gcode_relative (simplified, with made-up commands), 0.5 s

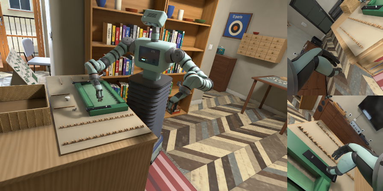R 618 -40 118, -1 2 -100, 50 87 1, 32, tips 13 17 104, 20 61 105, 6 61 105. L 521 401 163, -1 0 -100, -94 34 1, 12, tips 12 -27 104, 20 -51 105, 6 -52 105. Base. Camera 1345 621 600, -82 -40 -40, -49 86 13

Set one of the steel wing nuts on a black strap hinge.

T1 G91 G1 X-1.0 Y-1.0 Z3.2 A0.0 B0.0 C0.0 S31.7
T2 G91 G1 X-0.8 Y-1.6 Z1.1 A0.0 B0.0 C0.0 S11.6
M100 (base) 3.0 4.7 0.0
